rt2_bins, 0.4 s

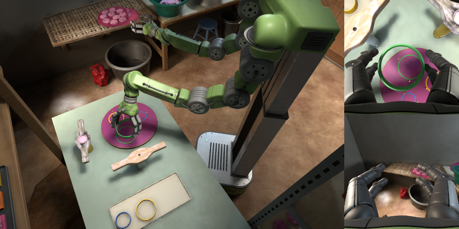R 708 -412 281, 85 -52 0, -52 -85 0, 69, tips 18 -43 147, 18 43 146, -18 42 146, -18 -42 146. L 593 291 141, 14 48 -86, 96 -29 0, 102, tips 18 59 146, 18 -59 147, -18 -62 146, -18 61 146. Base. Camera 264 848 1071, 10 -59 -80, -98 -17 0

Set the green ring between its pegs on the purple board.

0 128 128 128 128 128 128 113 128 128 128 128 128 128 128 128 128 128 128 128 151 106 79 128 128 118 49 128 128 128 128 128 128 128 129 128 128 127 128 128 128 128
